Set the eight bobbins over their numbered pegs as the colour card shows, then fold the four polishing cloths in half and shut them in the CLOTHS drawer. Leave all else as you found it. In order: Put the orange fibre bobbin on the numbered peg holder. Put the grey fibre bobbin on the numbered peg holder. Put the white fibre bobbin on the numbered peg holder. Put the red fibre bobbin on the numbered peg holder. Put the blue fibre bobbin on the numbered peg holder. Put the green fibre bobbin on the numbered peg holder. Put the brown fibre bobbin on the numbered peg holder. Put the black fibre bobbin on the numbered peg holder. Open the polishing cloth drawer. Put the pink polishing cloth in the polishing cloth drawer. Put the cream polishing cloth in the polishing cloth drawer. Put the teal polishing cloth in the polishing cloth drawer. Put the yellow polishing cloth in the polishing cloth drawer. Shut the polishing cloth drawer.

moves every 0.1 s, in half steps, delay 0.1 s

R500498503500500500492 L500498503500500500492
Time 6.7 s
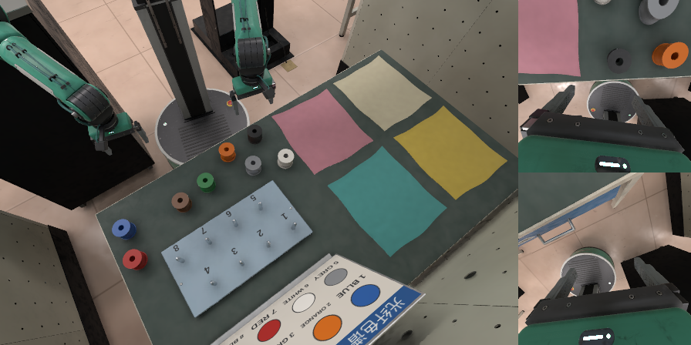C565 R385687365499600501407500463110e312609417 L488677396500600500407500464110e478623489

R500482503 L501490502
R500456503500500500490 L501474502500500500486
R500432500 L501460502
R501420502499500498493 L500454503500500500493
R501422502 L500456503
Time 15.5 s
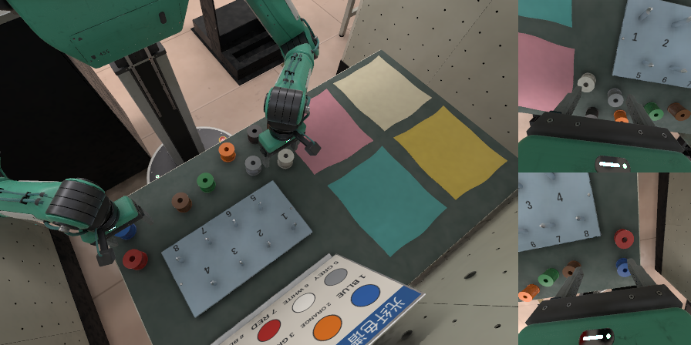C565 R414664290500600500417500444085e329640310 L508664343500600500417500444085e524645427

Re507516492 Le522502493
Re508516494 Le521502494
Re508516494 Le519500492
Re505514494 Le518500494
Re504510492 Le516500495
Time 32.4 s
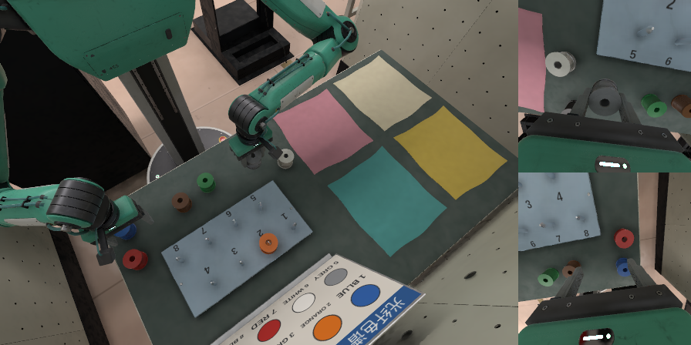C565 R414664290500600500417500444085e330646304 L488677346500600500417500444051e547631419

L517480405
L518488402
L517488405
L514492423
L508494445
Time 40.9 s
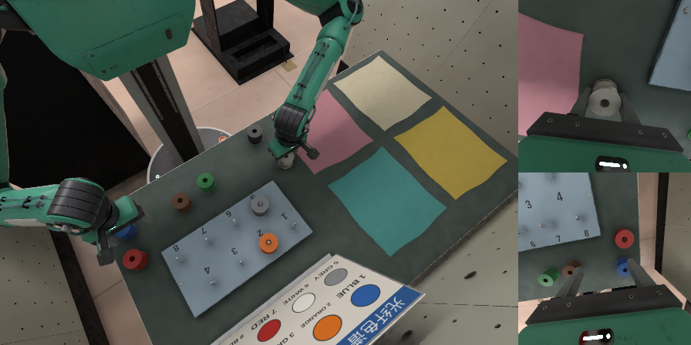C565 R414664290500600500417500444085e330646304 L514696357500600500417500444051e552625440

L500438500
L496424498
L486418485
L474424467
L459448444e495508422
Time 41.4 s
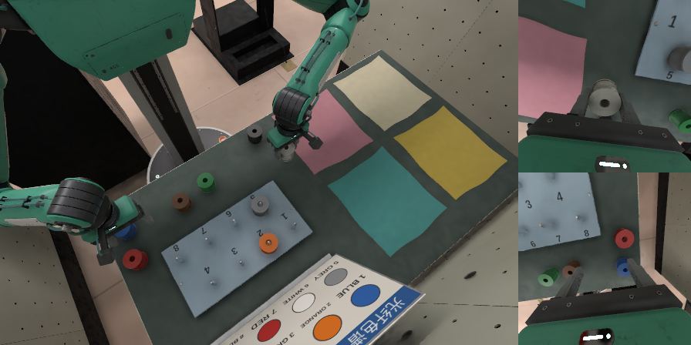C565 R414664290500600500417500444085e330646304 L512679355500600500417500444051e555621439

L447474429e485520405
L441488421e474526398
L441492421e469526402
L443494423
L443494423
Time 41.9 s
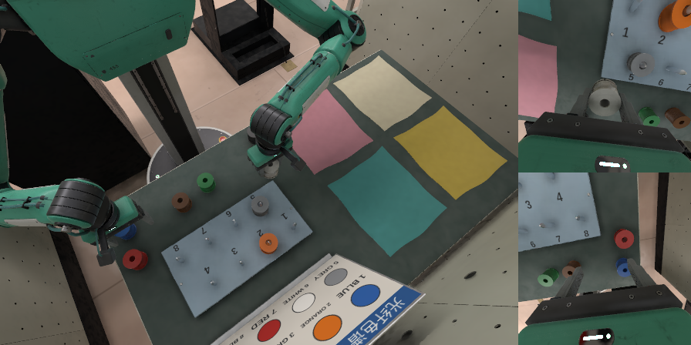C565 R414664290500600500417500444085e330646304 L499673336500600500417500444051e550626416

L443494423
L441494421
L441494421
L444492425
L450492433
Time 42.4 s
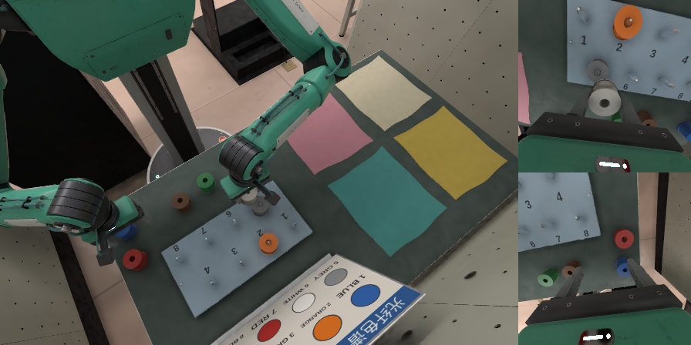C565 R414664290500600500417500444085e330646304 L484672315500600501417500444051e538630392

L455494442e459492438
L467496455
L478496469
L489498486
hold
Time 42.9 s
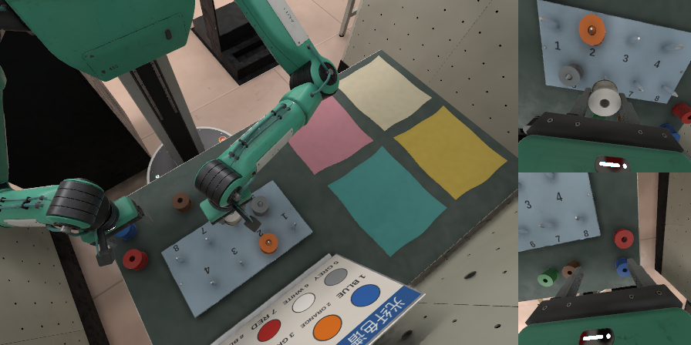C565 R414664290500600500417500444085e330646304 L474672302500600500417500444051e528628378

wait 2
L500498503
hold
L501498504
hold
L501498504
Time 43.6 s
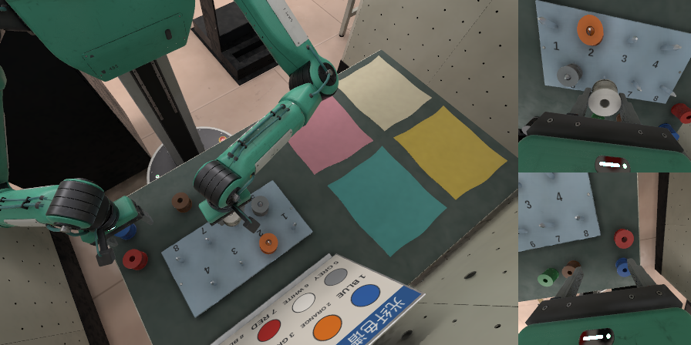C565 R414664290500600500417500444085e330646304 L474672302500600500417500444051e528628377

hold
hold
L501508502
L501518502
L502530503
L502534503
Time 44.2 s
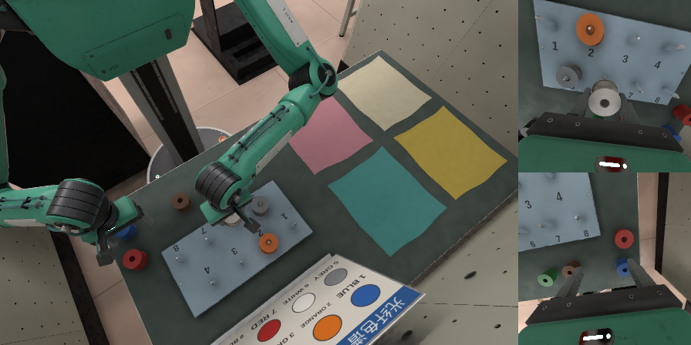C565 R414664290500600500417500444085e330646304 L475674302500600500417500444051e528629378

L502538503
L501538502
L500538503
L500538503
L500538503
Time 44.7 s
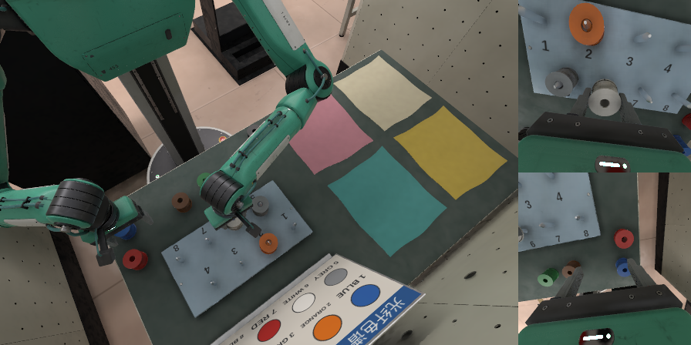C565 R414664290500600500417500444085e330646304 L475685302500600500417500444051e526633380

L501536502
L501530502
L500520503
L500510503
hold
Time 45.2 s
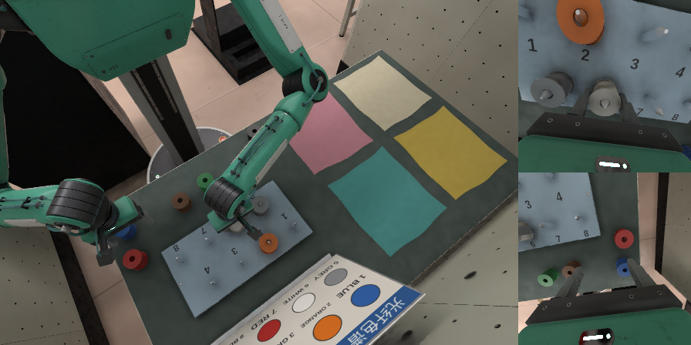C565 R414664290500600500417500444085e330646304 L475693302500600500417500444051e524636381

hold
hold
L500498503500500500517
hold
hold
L501498502
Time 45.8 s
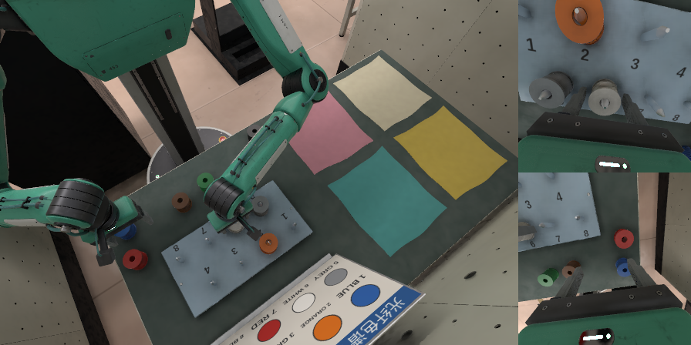C565 R414664290500600500417500444085e330646304 L475693302500600500417500444068e524636382

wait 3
R499502498e494492492 L500478503e508488494
R495506494e487484487 L500456503
R490510487e479480486 L501432507
R486512485e475476487 L503424520
R485514484e472470484 L509436551
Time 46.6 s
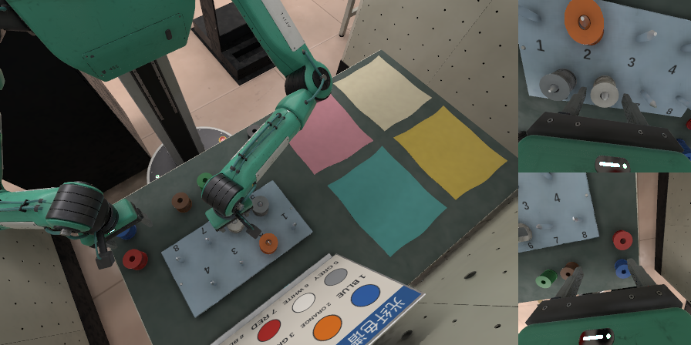C565 R413666288500600500417500444085e327643302 L475685303500600500417500444068e526633380

R485516481500500500497e471462479 L514462583500500500503
R485518481e471460479 L516486605
R485516481e474462482 L518498608
R485518481e479472489 L518504610
R486518483 L516504609501500502504
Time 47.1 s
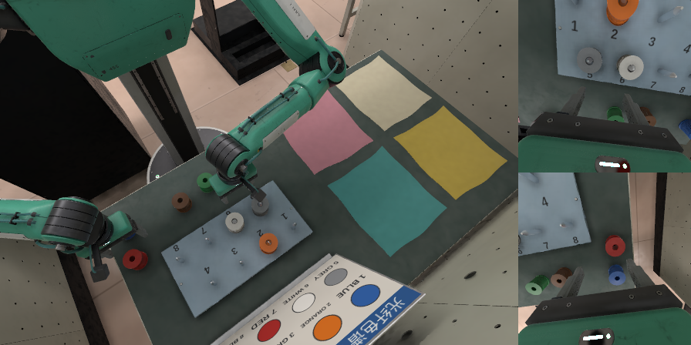C565 R409671283500600500417500444082e320634298 L478676323500600499417500444071e537632394

R486520483 L516504609
R488522484 L516504609
R489524486 L518504610
R491526489 L518504610502500499503
R492528493 L516504609
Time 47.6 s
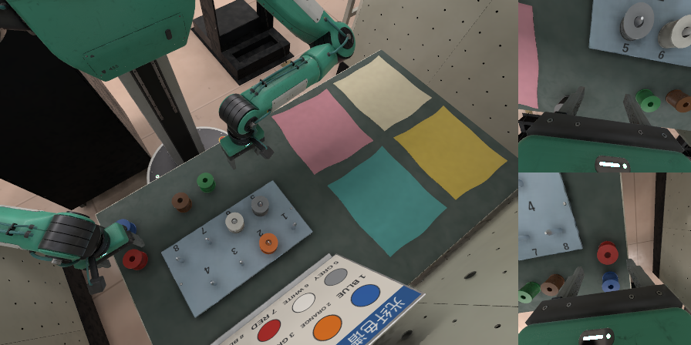C565 R406677278500600500417500444082e316632298 L483677350500600499417499444075e546632418

R496530498 L516504605
R498528501 L514504596e523466588
R501524502 L512502584
R500518500 L509502564
R498512501 L507500545
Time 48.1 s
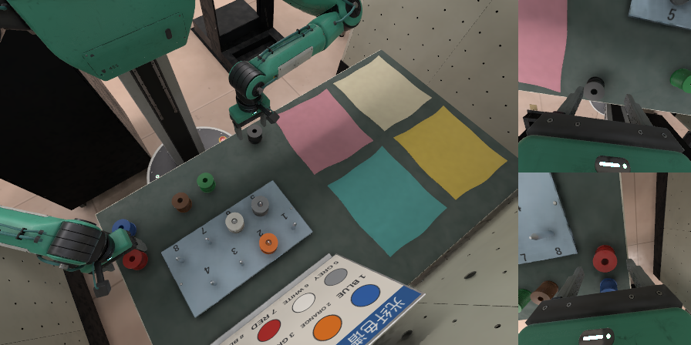C565 R405684277500600500417500444082e315633300 L487678375500600500417500444078e552625442

L504500525
hold
hold
hold
hold
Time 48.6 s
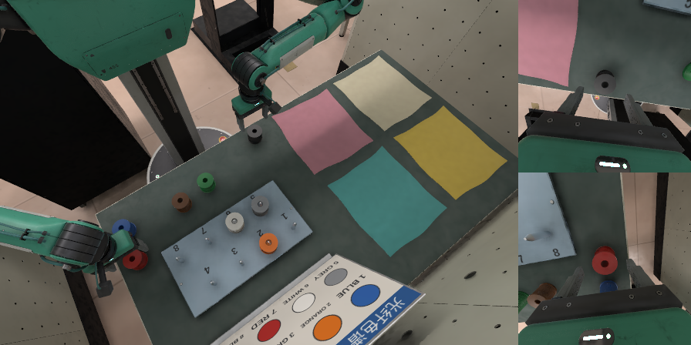C565 R405686277500600500417500444082e315633301 L488678381500600500417500444078e553623448

hold
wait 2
R498522501
R497544500
R497554502
R500546503
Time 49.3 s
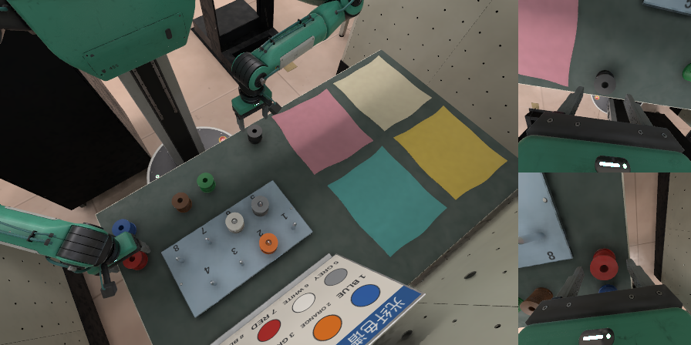C565 R404692277500600500417500444082e315635302 L488678381500600500417500444078e553623448

R500530503
R498510501
hold
hold
R498498501500500500496
hold
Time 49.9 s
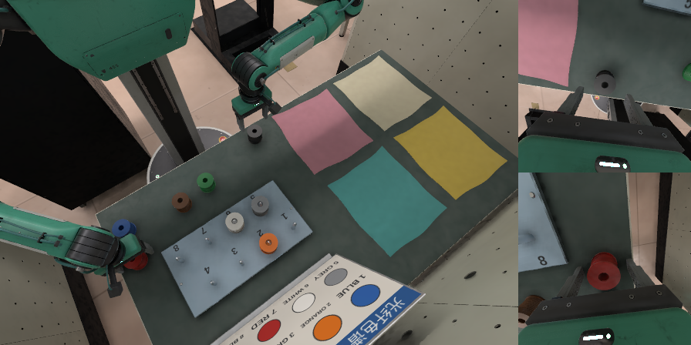C565 R404697277500600500417500444082e316636303 L488678381500600500417500444078e553623448

R498498501500500500496
hold
R501498502499500498496
hold
R498498501500500500496
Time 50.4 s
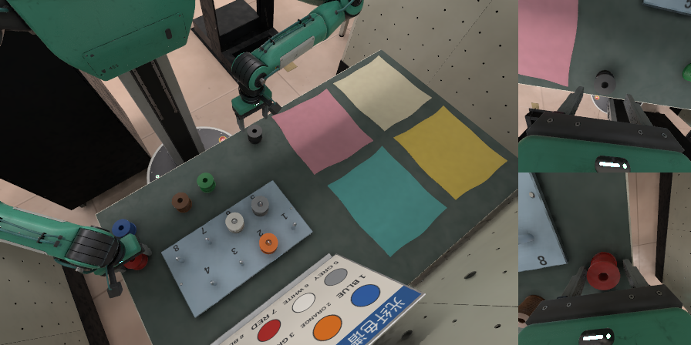C565 R404697277500600500417500444070e316636303 L488678381500600500417500444078e553623448

hold
R498498501500500500496
hold
R500498503498500501496
hold
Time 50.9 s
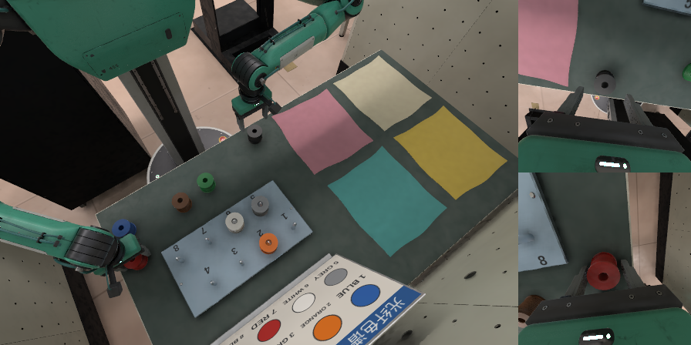C565 R404697277500600500417500444062e316636303 L488678381500600500417500444078e553623448

R500498500500500500496
hold
R498498501500500500496
hold
R500498503500500500496
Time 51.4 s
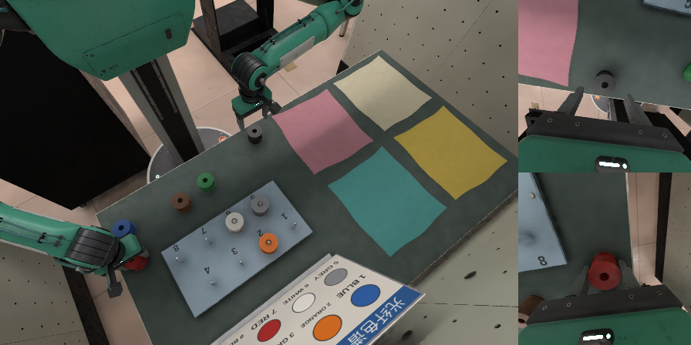C565 R404697277500600500417500444052e316636303 L488678381500600500417500444078e553623448

hold
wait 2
R498478501
R498454501
R500428500
R506412505
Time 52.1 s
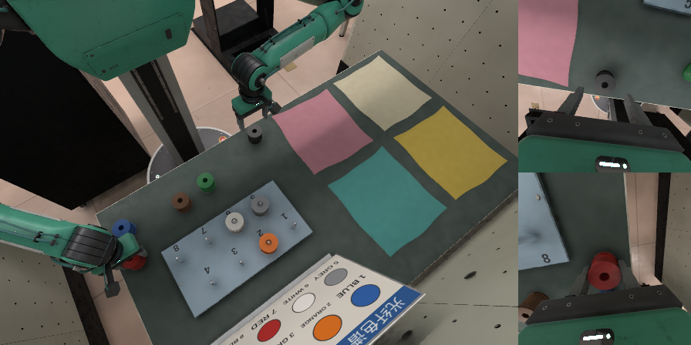C565 R404693277500600500417500444052e315635303 L488678381500600500417500444078e553623448

R527414509
R552428515
R578454523
R594478526
R599490527e597514468
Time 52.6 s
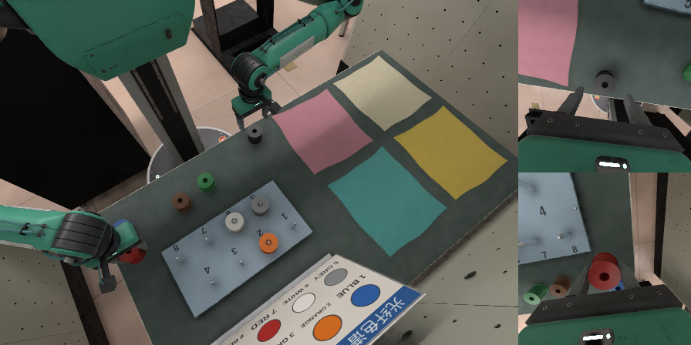C565 R414675279500600500417500444052e325636297 L488678381500600500417500444078e553623448

R599492527e592492456
R598492525e592488461
R598492525e596498476 L498498501
R595492525e593488476
R585494525e585488482
